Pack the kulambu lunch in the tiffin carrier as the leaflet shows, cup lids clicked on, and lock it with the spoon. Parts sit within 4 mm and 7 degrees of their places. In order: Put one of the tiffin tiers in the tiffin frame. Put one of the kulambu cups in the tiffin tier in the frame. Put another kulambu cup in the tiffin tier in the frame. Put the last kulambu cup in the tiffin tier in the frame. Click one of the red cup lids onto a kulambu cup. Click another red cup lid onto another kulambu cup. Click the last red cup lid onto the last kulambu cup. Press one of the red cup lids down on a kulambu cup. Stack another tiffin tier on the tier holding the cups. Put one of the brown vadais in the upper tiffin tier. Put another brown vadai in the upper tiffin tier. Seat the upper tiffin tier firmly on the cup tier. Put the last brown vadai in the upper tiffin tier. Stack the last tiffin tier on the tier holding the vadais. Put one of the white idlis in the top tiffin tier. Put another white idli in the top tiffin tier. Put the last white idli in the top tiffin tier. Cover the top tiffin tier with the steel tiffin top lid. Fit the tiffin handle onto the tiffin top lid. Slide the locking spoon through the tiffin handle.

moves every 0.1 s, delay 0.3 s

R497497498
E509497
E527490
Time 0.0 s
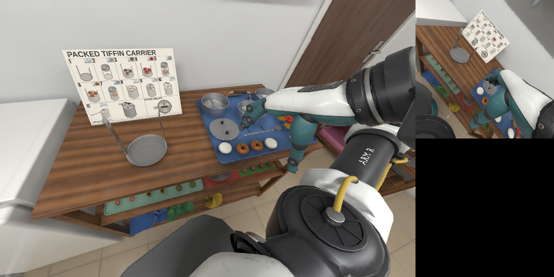C550 R530549288500600500442500581096t515488623i521606624m504606625r487607622l472604602e600543302 E464544

E544484
E545484
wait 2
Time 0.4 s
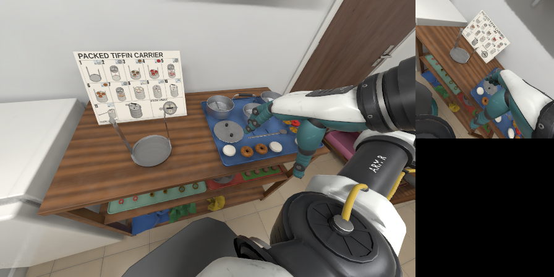C549 R534549285500600500447500585096t515488623i521606624m504606625r487607622l472604602e605543295 E467543

hold
hold
hold
hold
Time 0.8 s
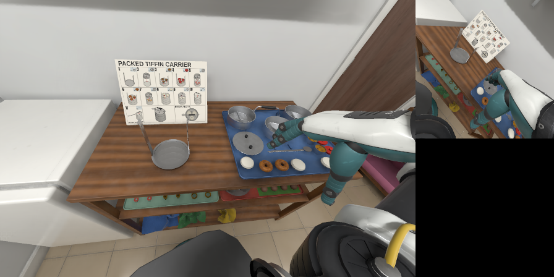C547 R541550280500600500458500591096t515488623i521606624m504606625r487607622l472604602e613544280 E475540

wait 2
Ri498500500m500487500r500495501
Ri496500500m500461491r500472499l501485506
Ri495500500m501444468r501440477l505454502
Rm502454454r502441452l507437478
Ri498500500m502477460r505466447l506453454
Rm501494479r503492468l504481457
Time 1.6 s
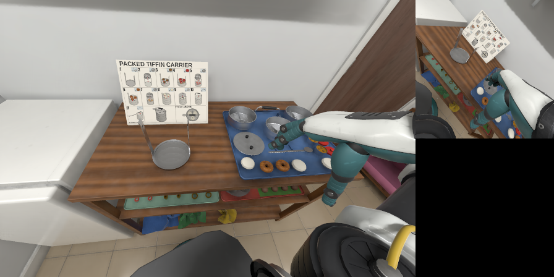C547 R541550279500600500459500591094t515488623i519606624m504590624r487598623l472601604e613544280 E475540

Rr500500492l500499478
Rr500500498l501500496
Rm500500499r499501498l501501498
hold
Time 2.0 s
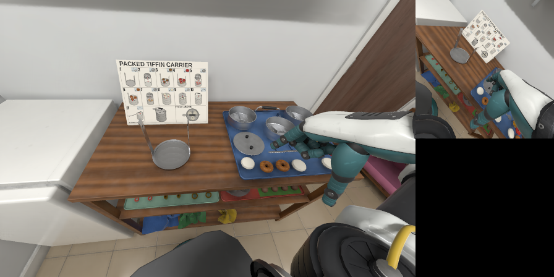C547 R541550279500600500459500591071t515488623i516605624m506544576r490540569l478538567e613544279 E475540

R495497500499500501500l500500498
R493497500498501503500l500500499
R491496501498502504500
R489495502497502505500
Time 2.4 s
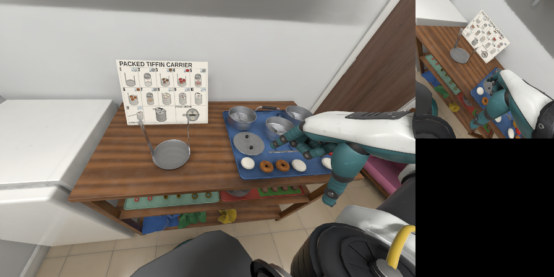C547 R541550279500600500459500591072t515488623i516605624m506544574r490540567l479539561e613544280 E475540

R488494503496502506500
R486494504495502507500
R484494505494503508500
R483493505493505509500
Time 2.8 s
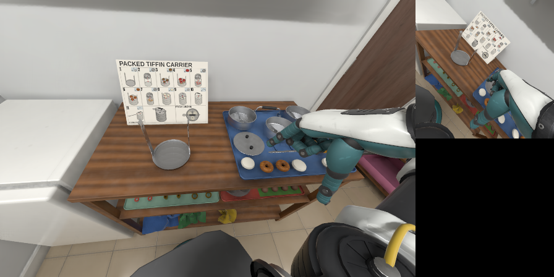C547 R539549280494600497461501592072t515488623i516605624m506544574r490541566l479539560e612544280 E475540

R481492506492505511500
R480491508491506512500
R478491511490506513500
R478491513490507513500
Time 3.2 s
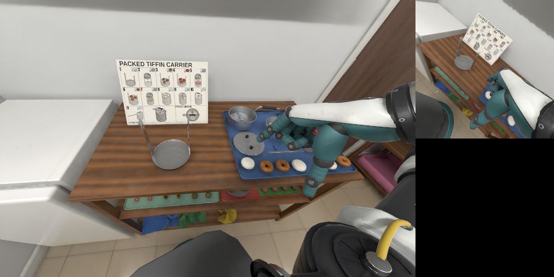C547 R533548282483598489464504593072t515488623i516605624m506544574r490541566l479539560e613544280 E475540

R477491514489508514500
R477491516487510515500
R476491519486511516500e495509510
R476491523485512516500e498507504
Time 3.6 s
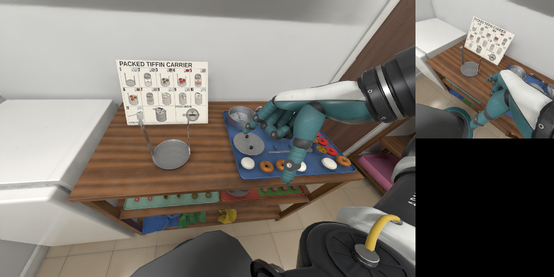C547 R525545287464590478471512595072t515488623i516605624m506544574r490541566l479539560e612546282 E475540

R477492525484513516500e498506503
R477493527484514517500e497507506
R478495532483515517500e497509505
R480497536482516517500e498510504
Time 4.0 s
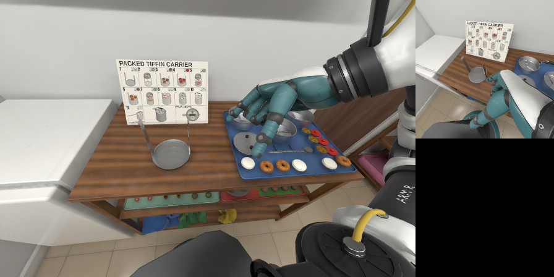C547 R515542295441574468482526595072t515488623i516605624m506544574r490541566l479539560e610548284 E475540

R482499539481517517500e499511503
R484503542480519517500e500511502
R487507544479520517500e500511501
R491511547479520517500e501511499
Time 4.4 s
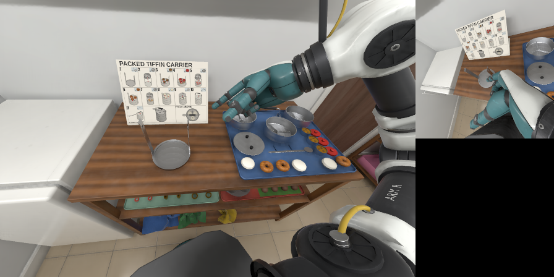C547 R507540308419548467492547588072t515488623i516605624m506544574r490541566l479539560e610552286 E475540

R494515548479521518500e499509498
R496517548479521519500e502510499
R499516546480520521500e501512496
R501510542483518523500e500510497
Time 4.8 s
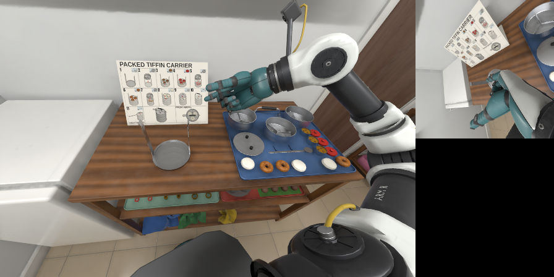C547 R502543327403517482499570571072t515488623i516605624m506544574r490541566l479539560e609557287 E475540

R502502535486516525500e501510497
R504493530490514526500
R507484526493512527500
R511478525496512527500
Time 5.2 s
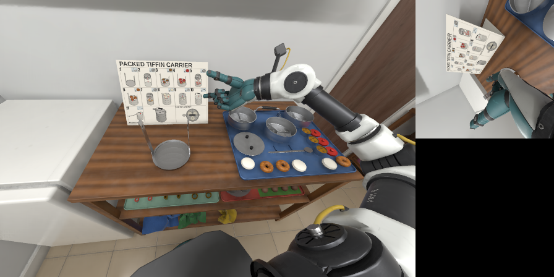C547 R502548348402485509492587549072t515488623i516605624m506544574r490541566l479539560e609561285 E475540

R517474525497514527500
R523475526497516526500
R529478526497518523500
R535484528496520522500
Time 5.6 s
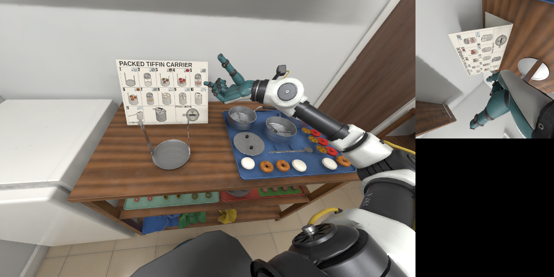C547 R506542360418452530466584543072t515488623i515606624m506544574r490541566l479539560e609566284 E475540

R540492529495522520500e499512497
R544504530492523518500e499517499
R548515531488525515500e499514499
R549520526486526513500e499510497
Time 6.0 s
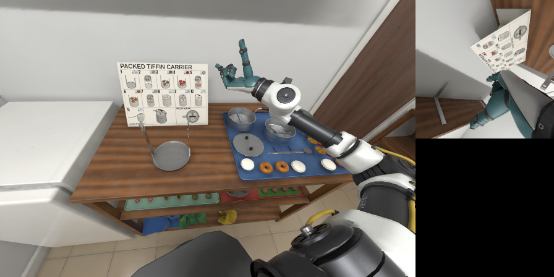C547 R520534374449430550451571550072t515488623i515606624m506544574r490541566l479539560e609569283 E475540

R550532521483526511500e498512497
R549539517481525509500e498512497
R549543513479524508500e497511498
R548547508477524509500e496513499
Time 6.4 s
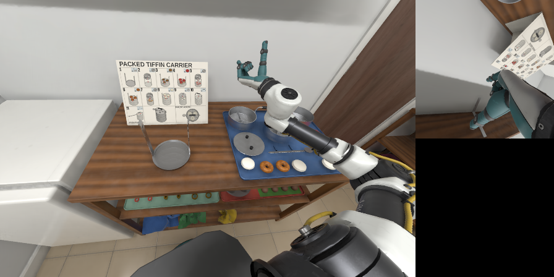C547 R542538386487432572454568557072t515488623i515606624m506544574r490541566l479539560e609572281 E475540

R546545503476523512500e494515503
R542540501477523518500
R533524502483520524500
R521510505490516527500
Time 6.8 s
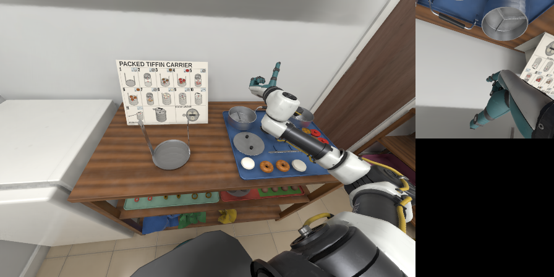C547 R565558393522456587463579549072t515488623i515606624m506544574r490541566l479539560e608577281 E475540

R511496508496513527500
R504491510499510526500
R499489510500509526500
R496489510500508525500
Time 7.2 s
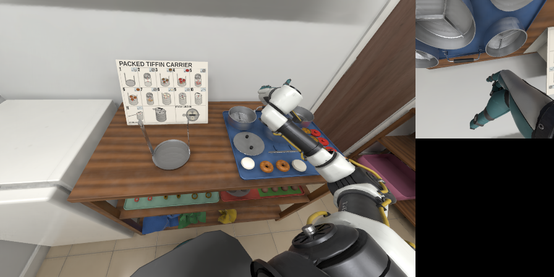C547 R580571394552488584454579540072t515488623i515606624m506544574r490541566l479539560e602585284 E475540

R494490509499508525500
R493493509498508526500
R492496508496509527500
R490499506494509527500
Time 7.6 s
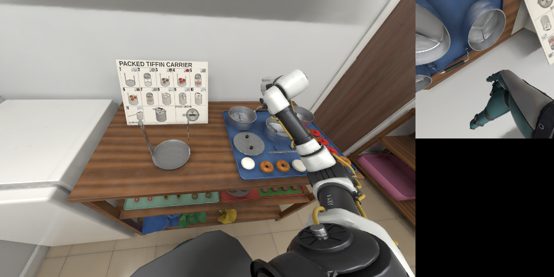C547 R582570399565515575432555548072t515488623i515606624m506544574r490541566l479539560e592589293 E475540

R487502505492510528500
R485504503491510528500
R483505502489510528500
R482505500488510526500
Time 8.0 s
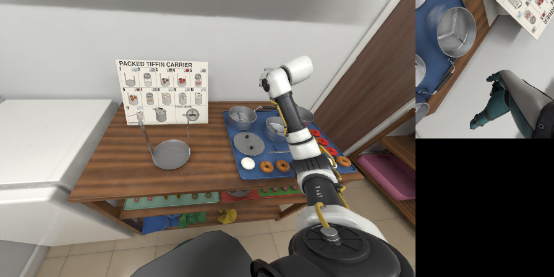C547 R579570402562544565422529555072t515488623i515606624m506544574r490541566l479539560e583589301 E475540

R481505498487510524500
R480504497487509522500
R481503496487508519500
R482502495488508517500
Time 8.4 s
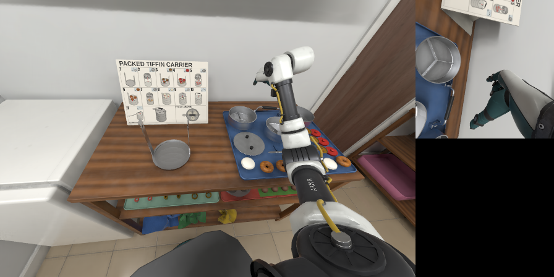C547 R571574403546575547424506564072t515488623i515606624m506544574r490541566l479539560e575586308 E475540

R483500495489507515500
R484499495489506513500
R485498495490505511500
R486498494491504510500
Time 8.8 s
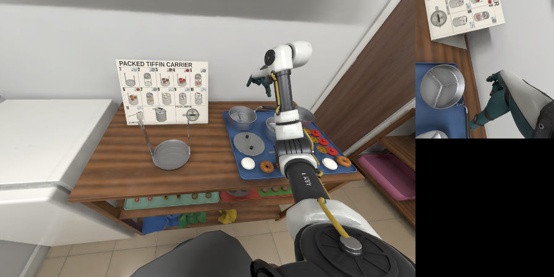C547 R563577402526593526432498573072t515488623i515606624m506544574r490541566l479539560e569583312 E475540

R488498495492504509500
R490497495493504507500
R491497496494503506500
R493497496496502504500
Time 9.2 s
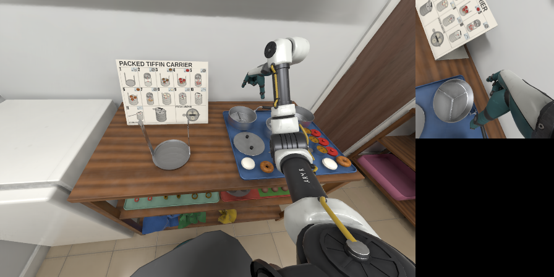C547 R556578399510599511438498579072t515488623i515606624m506544574r490541566l479539560e565580315 E475540

R495497497497501503500
hold
R498498498
R499499498500500500500
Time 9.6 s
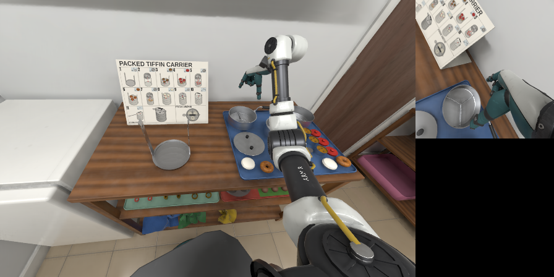C547 R552578398502600501442500581072t515488623i515606624m506544574r490541566l479539560e563578316 E475540

hold
hold
hold
hold
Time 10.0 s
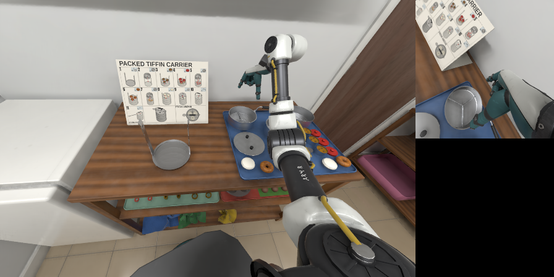C547 R551577398500600500442500582072t515488623i515606624m506544574r490541566l479539560e563578317 E475540

R500497498
R499496497
R499496497
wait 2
R499505498t500504501i500496501
R499513498t500512501i500489501
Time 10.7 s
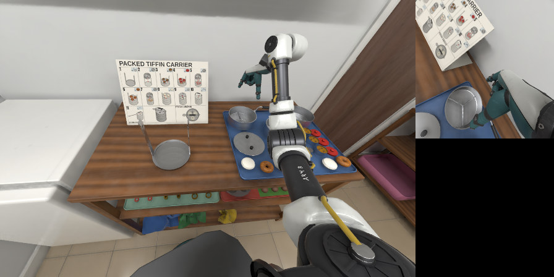C547 R551577397500600500442500582072t515488623i515606624m506544574r490541566l479539560e563578317 E475540

R500525498t500511501i500488501
R500534498t500513500i500486500
R500537498t500512500i500487500
R500533499t500513500i500487500
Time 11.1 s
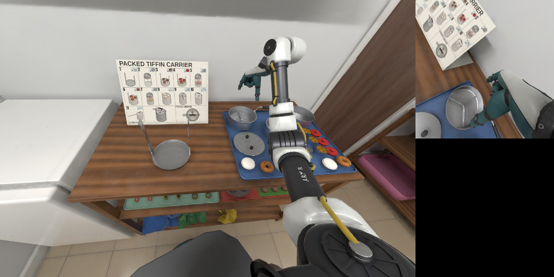C547 R551580397500600500442500582064t515493624i516600625m506544574r490541566l479539560e564579316 E475540

R499527499t500513500i500487500
R499519498t500512500i500488500
R499509498t500510500i500488500
Rt500509500i500489500
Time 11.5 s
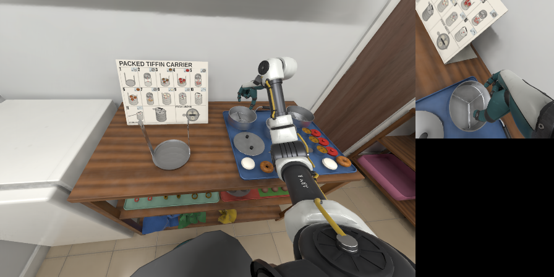C547 R551595397500600500442500582039t515509624i516583625m506544574r490541566l479539560e568587310 E475540

R500498499500501500500t500509500i500496500
Rt500505500i500498500
R499498498t500507498i500491498m500500499r500500499l500500499
Rt500503500i500498500m500499500l501500500
